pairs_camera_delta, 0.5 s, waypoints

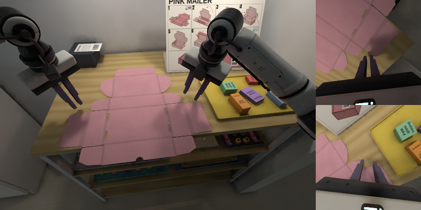R 126 -44 554, -9 50 86, 81 54 -23, 36. L -282 -8 511, 0 57 82, -62 64 -45, 12. Head -8 48. Camera 421, 0 -67 -74

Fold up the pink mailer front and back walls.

R: position x=-6 y=-13 z=-29 rotation rx=+18.6 ry=-20.8 rz=+18.7 grip=+4 | L: position x=+10 y=+4 z=-68 rotation rx=-18.1 ry=-5.4 rz=-26.7 grip=+28 | head pan=+0.0 tilt=-0.1
